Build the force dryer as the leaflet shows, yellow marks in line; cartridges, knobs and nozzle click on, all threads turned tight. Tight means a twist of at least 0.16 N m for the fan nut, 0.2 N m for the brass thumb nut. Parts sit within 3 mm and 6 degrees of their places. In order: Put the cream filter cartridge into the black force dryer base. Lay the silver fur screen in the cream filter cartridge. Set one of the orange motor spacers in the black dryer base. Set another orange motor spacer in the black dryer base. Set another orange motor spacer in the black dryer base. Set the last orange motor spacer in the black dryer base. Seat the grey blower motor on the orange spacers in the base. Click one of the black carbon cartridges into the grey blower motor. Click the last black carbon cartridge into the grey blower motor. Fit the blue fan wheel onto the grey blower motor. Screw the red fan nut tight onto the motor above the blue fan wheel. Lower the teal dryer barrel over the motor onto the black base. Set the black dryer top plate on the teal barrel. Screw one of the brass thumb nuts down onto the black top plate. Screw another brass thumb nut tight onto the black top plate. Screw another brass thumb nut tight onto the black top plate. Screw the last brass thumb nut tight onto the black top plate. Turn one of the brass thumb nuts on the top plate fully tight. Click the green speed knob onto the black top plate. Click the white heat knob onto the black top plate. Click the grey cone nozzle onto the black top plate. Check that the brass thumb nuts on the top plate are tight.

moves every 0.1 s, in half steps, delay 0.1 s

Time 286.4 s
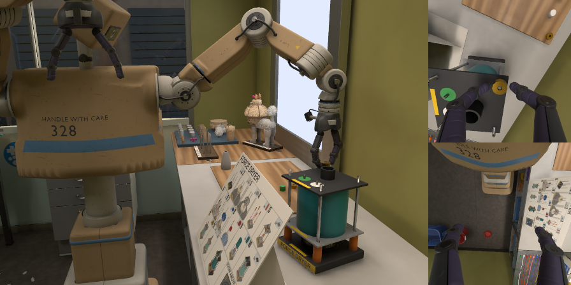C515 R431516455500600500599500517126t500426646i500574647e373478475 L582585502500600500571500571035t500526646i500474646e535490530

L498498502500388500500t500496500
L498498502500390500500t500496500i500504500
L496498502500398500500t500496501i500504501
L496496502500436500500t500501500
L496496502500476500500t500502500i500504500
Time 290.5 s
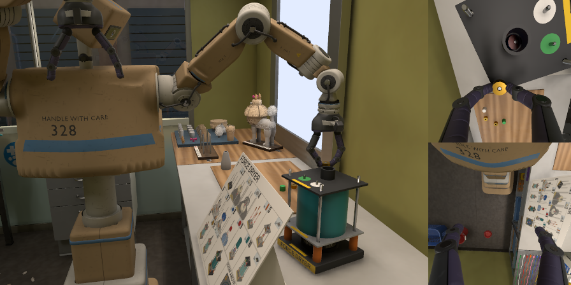C515 R431516455500600500599500517126t500426646i500574647e373478475 L582586502500600501400500508019t500518645i500482646e527488504

Lt500505500i500496500
L498496502t500507501i500494500
L498498500500500500500t500505501i500494500
L498498500500492500500i500496500
L498496502500454500500t500501500
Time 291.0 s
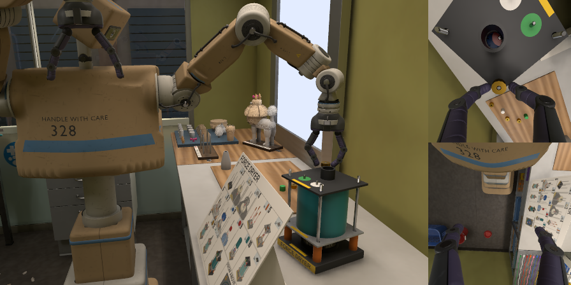C515 R431516456500600500599500517126t500426646i500574647e373478475 L582586502500600500404500527034t500525646i500475647e528488504

L498496502500414500500
L498496502500394500500
L498496500500388500500
L498496500500388498500
L496496502500388498500
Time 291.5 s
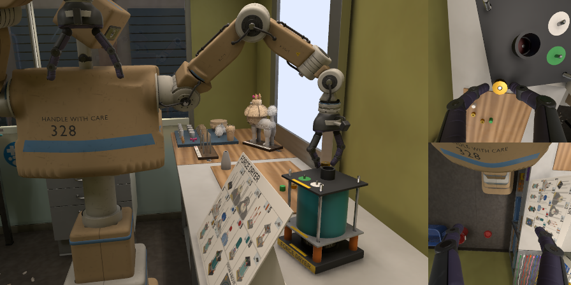C515 R431516456500600500599500517126t500426646i500574647e373478475 L583586502500600500414500449035t500526646i500474647e528486511

L496496502500388500500
L498496502500386500500
L498498502500388500500
L498496500500386498500
L496496500500388498500
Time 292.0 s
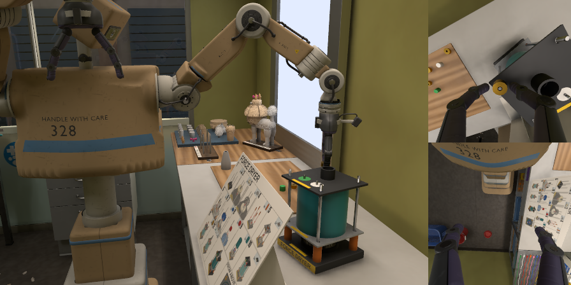C515 R431516455500600500599500517126t500426646i500574647e373478475 L583586502500600500498500400035t500526646i500474647e530485518

L496496502500386500500
L498496502500390500500
L498498502500388500500
L498496502500388500500
L496496502500388500500
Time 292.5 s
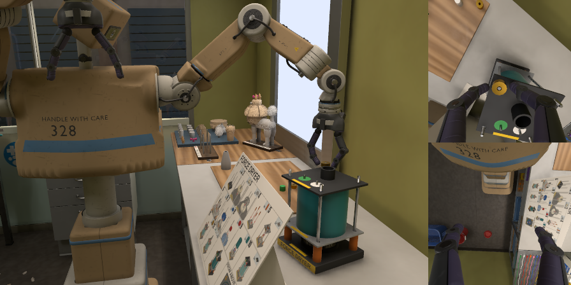C515 R431516455500600500599500517126t500426646i500574647e373478475 L583586502500600500584500445035t500526646i500474647e533487525

L496496502500386500500
L496498502500388500500
L498498502500388500500
L498496500500390500500t500496500i500505500e514516508
L498496500500386500500
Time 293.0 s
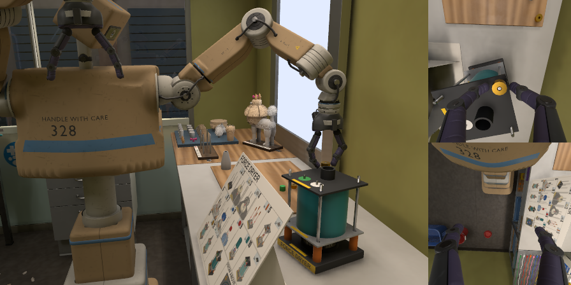C515 R431516455500600500599500517126t500426646i500574647e373478475 L583586502500600500591500542035t500526646i500474647e536491531

L496496502500386500500t500496500i500505500
L496498502500386500500t500496500i500505500
L498498502500398500500t500496500i500505500
L496496502500434500500t500496500i500505500
L496496502500472500500t500501500i500502500
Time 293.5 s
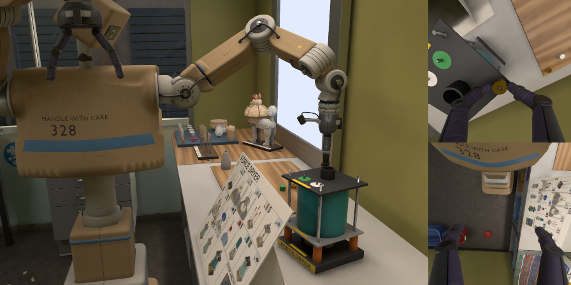C515 R431516456500600500599500517126t500426646i500574647e373478475 L583586502500600500517500599023t500520646i500481647e539495535

Lt500488495i500519492
Lt500474487i500537479
Lt500465480i500547466
Li500546467
hold
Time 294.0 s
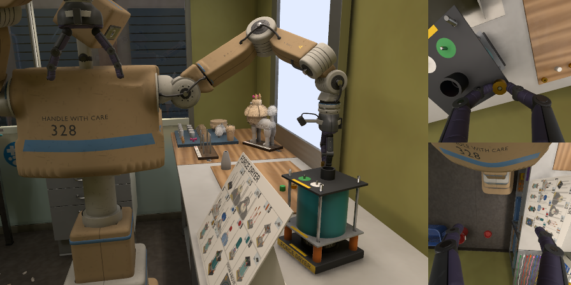C515 R431516455500600500599500517126t500426646i500574647e373478475 L583586502500600500511500599018t500517645i500483646e539496535

L496494500
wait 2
L496494500500546500500
L496494500500592500500
L496494502500614500500
L496494502500612500500e485480474
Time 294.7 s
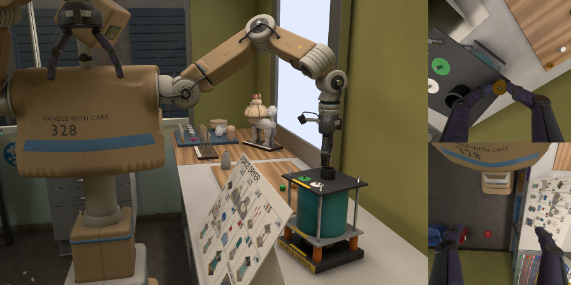C515 R431516455500600500599500517126t500426646i500574647e373478475 L583586502500600500559500580018t500517645i500483646e537493533

L496494502500614500500
L496494502500614500500
L498494502500614500500
L498494502500614498500
L498494502498614498500
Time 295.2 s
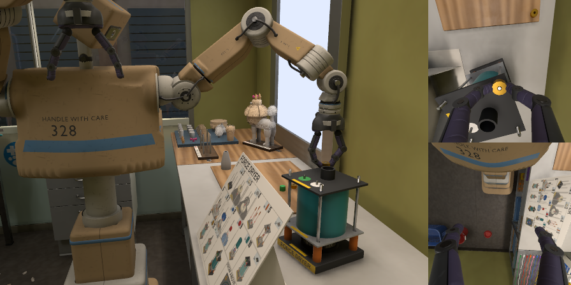C515 R431516455500600500599500517126t500426646i500574647e373478475 L582586502500600500600500491018t500517645i500483646e534488527

L498494502498612500500
L498494502500614500500
L498494502500614498500
L498494502500614498500
L498494502500612500500
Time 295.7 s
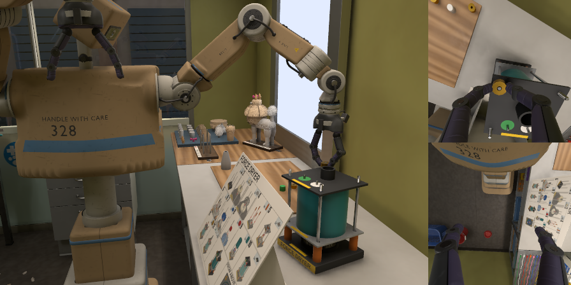C515 R431516455500600500599500517126t500426646i500574647e373478475 L582586502500600500544500410018t500517645i500483646e531486521

L498494502500612500500
L498494502498612500500
L498494500498614500500
L498494500500612500500
L498494500500612498500
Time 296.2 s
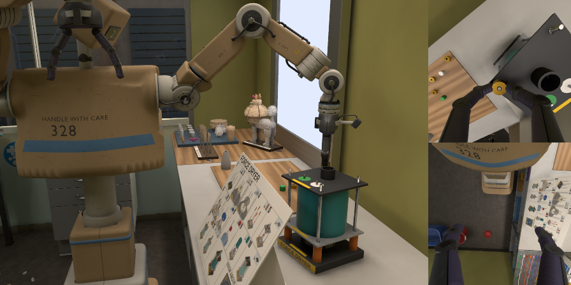C515 R431516456500600500599500517126t500426646i500574647e373478475 L582586502500600501446500416018t500517645i500483646e529486514

L498494500498612500500e497508468
L498494500498614500500
L498494500500612500500t500475487i500538478
L498494500500612500500t500491497i500514495
L498494500500604500500t500501500i500499500
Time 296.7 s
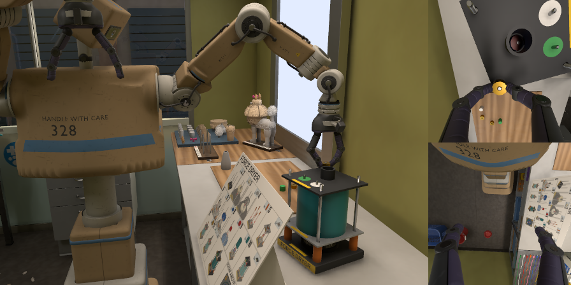C515 R431516455500600500599500517126t500426646i500574647e373478475 L582586502500600501400500503018t500518645i500483646e528487505

L498494500498568500500t500503500i500497500
Lt500504500i500495500
Lt500506500i500493500
Lt500506500
Lt500503500
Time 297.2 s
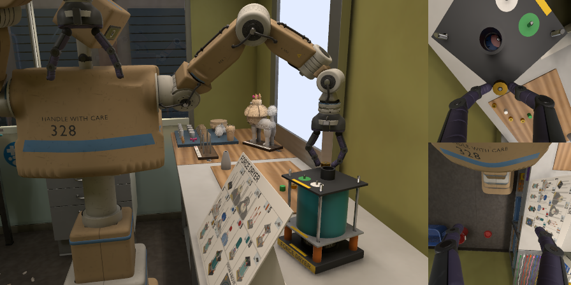C515 R431516455500600500599500517126t500426646i500574647e373478475 L583586502500600500405500532033t500525645i500476646e528488504

hold
L496498502t500500501
hold
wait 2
L498496502500456500500
L498496502500410500500
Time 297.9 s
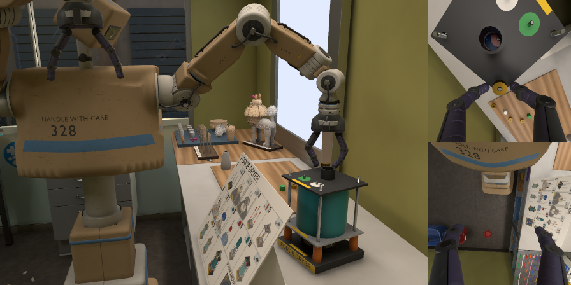C515 R431516455500600500599500517126t500426646i500574647e373478475 L583586502500600500402500521036t500526646i500474646e528488505

L496496502500390500500
L496498502500390500500
L498496502500388500500
L498496504500388500500
L498496502500388500500
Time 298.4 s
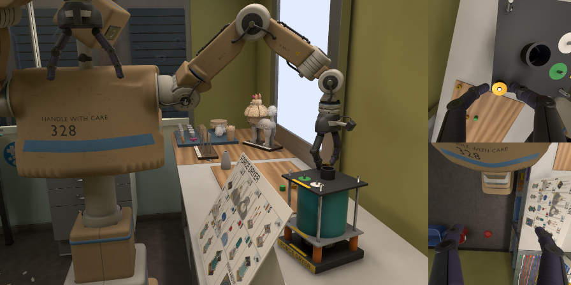C515 R431516455500600500599500517126t500426646i500574647e373478475 L583586502500600500430500429036t500526646i500474646e529486512

L496496502500388500500
L496496502502388500500
L496496502502392500500
L498496502500390498500
L498496502500390498500
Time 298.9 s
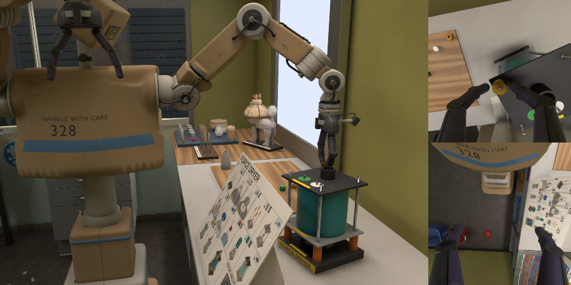C515 R431516455500600500599500517126t500426646i500574647e373478475 L583586502500600500523500403036t500526646i500474646e531486520

L496496502500390500500
L496498502500388500500
L498496502500388500500
L498496502500386500500
L498496502500388500500e512514512
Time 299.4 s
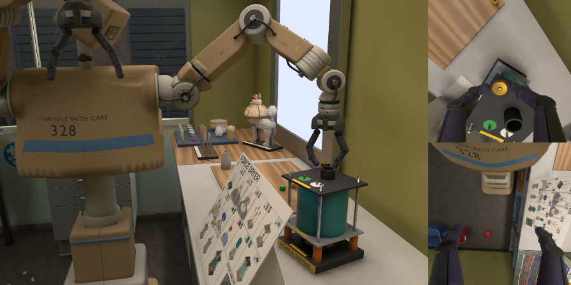C515 R431516455500600500599500517126t500426646i500574647e373478475 L583586502500600500595500468036t500526646i500474646e533488527

L496498502500388500500t500495500i500504500
L496498500500388500500
L496496500500390500500t500494500i500504500
L498496502500390500500t500494500i500504500
L498496502500398500500t500495500i500504500
